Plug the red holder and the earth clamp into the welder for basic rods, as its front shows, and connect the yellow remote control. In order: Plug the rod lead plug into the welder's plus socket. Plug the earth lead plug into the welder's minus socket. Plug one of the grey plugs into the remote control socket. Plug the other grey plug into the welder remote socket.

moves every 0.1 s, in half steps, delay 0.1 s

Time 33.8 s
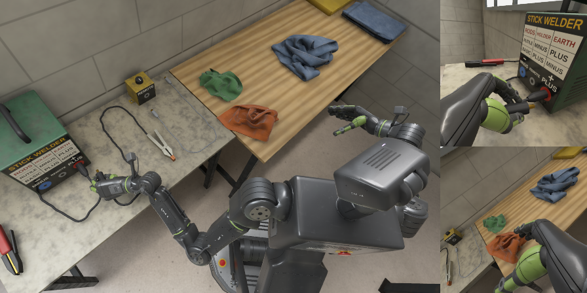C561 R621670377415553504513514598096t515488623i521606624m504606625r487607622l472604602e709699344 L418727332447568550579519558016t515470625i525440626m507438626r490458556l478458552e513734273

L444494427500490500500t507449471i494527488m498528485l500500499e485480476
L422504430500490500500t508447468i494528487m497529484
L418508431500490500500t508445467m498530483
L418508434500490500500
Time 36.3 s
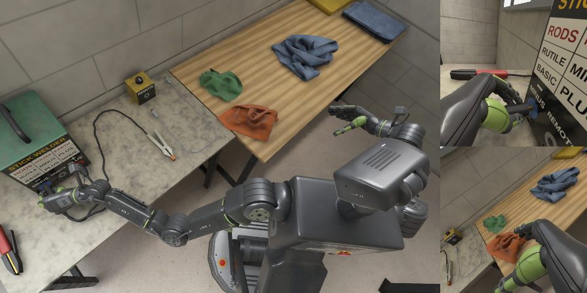C561 R621669377415553504513514598096t515488623i521606624m504606625r487607622l472604602e709699344 L373735323437565543568519571015t514471625i525442626m506438627r490457555l478458551e490723289

hold
L498496507
L494496511499498498500
L493496514499496498500
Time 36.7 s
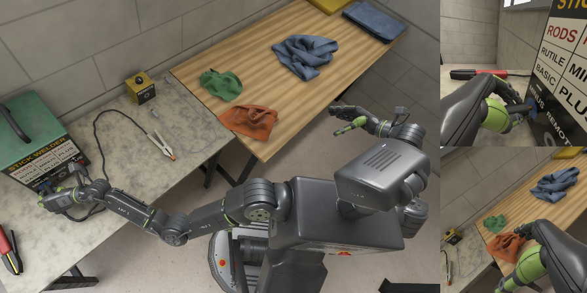C561 R622669377415553504513514598096t515488623i521606624m504606625r487607622l472604602e709699344 L372735323437565542567519572015t513471625i525442626m506438627r490457555l478458551e490722290

L493496514
L493496514500498500500
L493496517e489490509
L492496518500498500500
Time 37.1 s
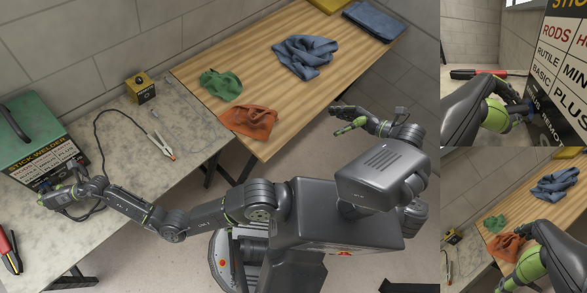C561 R622669377415553504513514598096t515488623i521606624m504606625r487607622l472604602e709699344 L372735324436566541566519573015t512471625i525443625m505438627r490457555l478458551e488721292

L490496519
L487496522
L487496525500500503500
hold
